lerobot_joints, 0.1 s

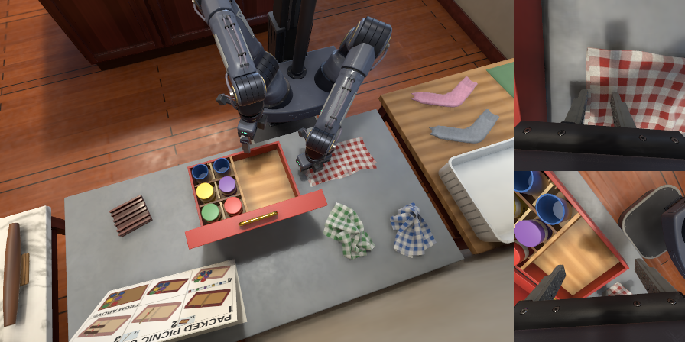R joints -38 -5 -39 104 -24 81 -53, 343 -321 994, 0 1 -100, -82 57 1, 104. L joints -48 60 -10 73 -9 62 50, 451 -131 818, 0 3 -100, -6 100 3, 34. Torso joints 409. Base. Camera 759 -421 1730, -37 10 -93, 29 96 -2
{"right_j1.pos": -37.7, "right_j2.pos": -5.5, "right_j3.pos": -39.0, "right_j4.pos": 104.1, "right_j5.pos": -23.6, "right_j6.pos": 80.7, "right_j7.pos": -52.7, "right_grip.pos": 95, "left_j1.pos": -47.5, "left_j2.pos": 59.9, "left_j3.pos": -10.3, "left_j4.pos": 73.1, "left_j5.pos": -8.6, "left_j6.pos": 62.2, "left_j7.pos": 49.8, "left_grip.pos": 31, "t1.pos": 409.4, "forward.pos": 0.0, "left.pos": 0.0, "turn_left.pos": 0.0}

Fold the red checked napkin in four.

{"right_j1.pos": -37.7, "right_j2.pos": -5.5, "right_j3.pos": -39.0, "right_j4.pos": 104.1, "right_j5.pos": -23.6, "right_j6.pos": 80.7, "right_j7.pos": -52.7, "right_grip.pos": 95, "left_j1.pos": -47.4, "left_j2.pos": 60.1, "left_j3.pos": -10.3, "left_j4.pos": 73.4, "left_j5.pos": -8.6, "left_j6.pos": 61.7, "left_j7.pos": 49.8, "left_grip.pos": 31, "t1.pos": 409.4, "forward.pos": 0.0, "left.pos": 0.1, "turn_left.pos": 0.0}
